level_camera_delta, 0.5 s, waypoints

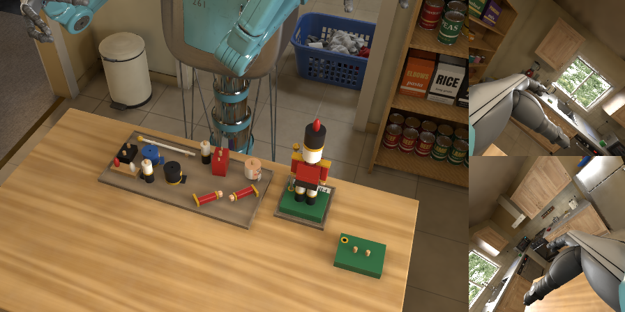R -356 573 927, 88 10 -47, -48 10 -87, 96, tips 15 -12 123, 21 106 124, 4 106 125. L 271 511 873, 26 14 -96, -97 0 -26, 96, tips 15 12 123, 21 -106 124, 4 -106 125. Base. Camera 1972, 0 73 68, 100 1 0

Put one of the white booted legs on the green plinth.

R500499500500500500500 L456503491500500500488t500489501i500511501m500512500 B500500500
